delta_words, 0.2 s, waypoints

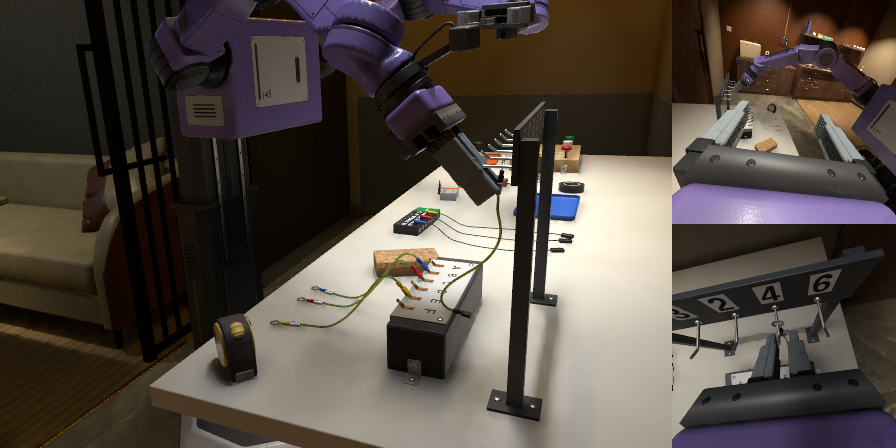R 156 137 577, 60 76 -27, -41 0 -91, 17. L 296 -71 1126, -66 7 -75, -75 -2 66, 94. Camera 354, -1 29 96, 100 4 0

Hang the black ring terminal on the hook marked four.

R left 1 away 1 open 7 L right 0
